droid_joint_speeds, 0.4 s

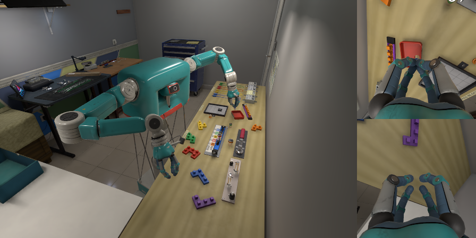R joints 35 88 -35 130 -118 77 -50, 424 -404 168, 45 -13 -88, 20 -95 24, 22, tips 0 -18 123, 17 0 123, 0 17 123, -18 0 123. L joints 42 94 -55 131 -110 69 -42, 363 416 106, 23 10 -97, -9 -99 -12, 2, tips 0 7 122, 9 0 122, 0 -8 122, -9 0 122. Torso joints 468. Base. Camera 775 -812 745, -51 68 -52, 80 59 -2

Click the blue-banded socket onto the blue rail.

[-0.01, -0.01, -0.01, 0.00, -0.01, -0.01, 0.00, 0.82, 0.000, 0.000, 0.000, 0.000, 0.000, 0.000, 0.000, 0.000, 0.000, 0.000, 0.000, 0.000, 0.34, -0.67, -0.07, -0.04, 0.02, 0.45, -0.17, 1.00, 0.000, 0.000, 0.000, 0.000, 0.000, 0.000, 0.000, 0.000, 0.000, 0.000, 0.000, 0.000, 0.004, 0.000, 0.000, 0.000]
